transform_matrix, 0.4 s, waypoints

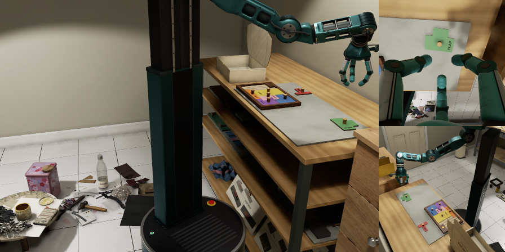R 467 436 198, 4 2 -100, 64 -77 1, 40, tips 0 -28 152, 24 14 152, -24 14 153. Base. Camera 1185 -946 675, -71 56 -42, 62 79 -1
matrix: 0.768 0.639 0.043 0.467 0.638 -0.769 0.017 0.436 0.044 0.014 -0.999 0.198; gripper: 0.040; thumb: 0.000 -0.028 0.152; index: 0.024 0.014 0.152; middle: -0.024 0.014 0.153
base: 0.000 0.000 0.000

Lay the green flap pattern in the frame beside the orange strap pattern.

matrix: 0.784 0.620 0.002 0.462 0.620 -0.784 0.000 0.433 0.002 0.002 -1.000 0.097; thumb: 0.000 -0.029 0.152; index: 0.025 0.014 0.152; middle: -0.025 0.014 0.152
